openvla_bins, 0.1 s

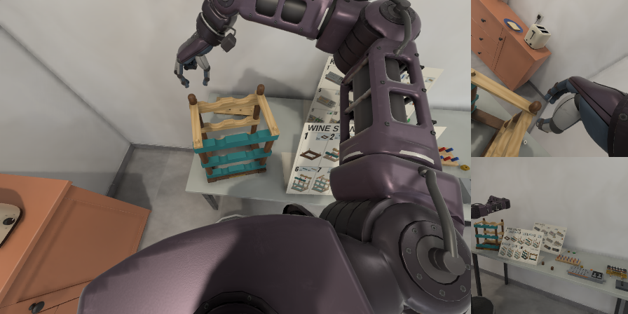R -110 -208 435, -4 47 88, -100 3 -6, 37, tips 12 15 104, 20 64 105, 6 65 105, -8 34 55, -18 33 50. Base. Camera 642, 0 -45 -89

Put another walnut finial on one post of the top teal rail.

130 127 127 128 128 128 118 128 128 128 128 128 128 128 128 128 128 128 128 128 128 128 128 128 128
